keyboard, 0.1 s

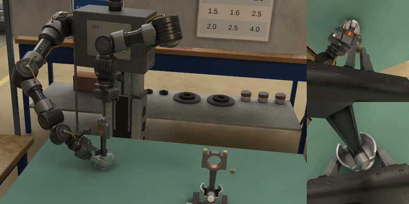R -181 936 1639, 81 57 13, 16 0 -99, 80. L -162 718 1609, 0 100 0, 63 0 -78, 13. Camera 969, 1 38 93, 100 -4 0

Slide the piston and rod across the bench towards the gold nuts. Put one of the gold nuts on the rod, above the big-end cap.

R> x13 L> f2 x13
